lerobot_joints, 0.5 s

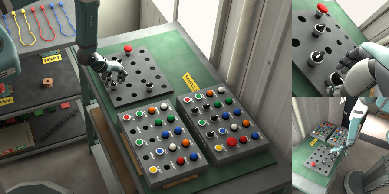R joints 2 73 112 -42 0, 514 2 68, 0 0 -100, 100 -3 0, 41, tips 15 19 124, 21 74 126, 4 75 126. Torso joints 939. Camera -113 -1072 1276, 41 56 -72, 82 -58 2
{"j1.pos": 1.7, "j2.pos": 73.5, "j3.pos": 111.8, "j4.pos": -42.1, "j5.pos": -0.1, "grip.pos": 42, "thumb_x.pos": 14.7, "thumb_y.pos": 19.1, "thumb_z.pos": 124.4, "index_x.pos": 21.1, "index_y.pos": 74.3, "index_z.pos": 125.6, "middle_x.pos": 3.7, "middle_y.pos": 75.0, "middle_z.pos": 125.7, "t1.pos": 938.6}

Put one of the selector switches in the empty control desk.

{"j1.pos": 1.7, "j2.pos": 74.1, "j3.pos": 111.3, "j4.pos": -42.2, "j5.pos": -0.1, "grip.pos": 31, "thumb_x.pos": 14.7, "thumb_y.pos": 25.1, "thumb_z.pos": 124.4, "index_x.pos": 21.1, "index_y.pos": 68.3, "index_z.pos": 125.6, "middle_x.pos": 3.7, "middle_y.pos": 69.0, "middle_z.pos": 125.7, "t1.pos": 938.6}
